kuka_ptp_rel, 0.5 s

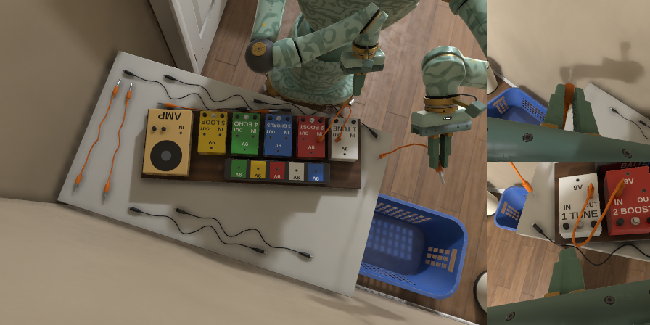R joints 99 8 -78 127 107 -136 -36, 433 39 943, 56 17 -81, 28 -96 -1, 0. L joints 113 30 -68 101 84 -130 -63, 665 188 1152, 84 28 -46, 32 -95 2, 12. Torso joints 196. Base. Camera 881 -228 1944, -17 -3 -98, -17 98 0

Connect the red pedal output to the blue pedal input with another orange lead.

R: PTP_REL {A1 -19.71, A2 2.89, A3 -0.76, A4 -3.35, A5 -28.19, A6 8.52, A7 -22.01}
L: GRIP(0.0)
